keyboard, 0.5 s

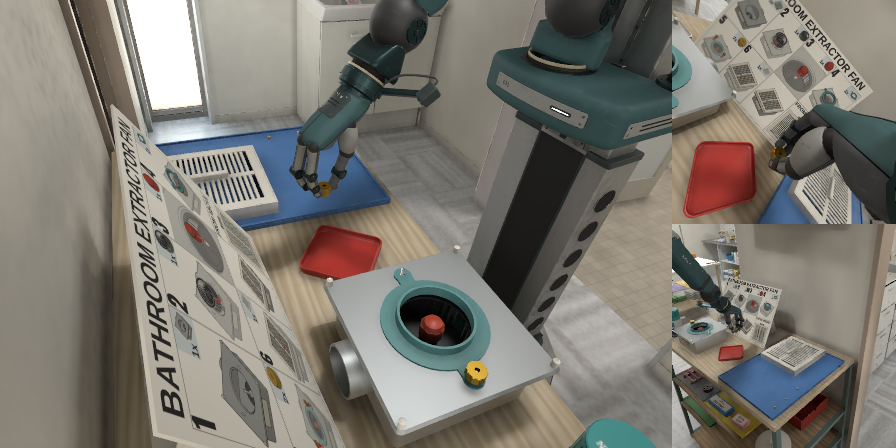R 4 360 525, -1 100 0, -83 0 -56, 13, tips 15 33 124, 21 63 125, 4 61 125. Base. Camera 496, 3 64 77, 100 -5 0

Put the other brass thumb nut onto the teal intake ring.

> d76 f3 s85 q12 x13
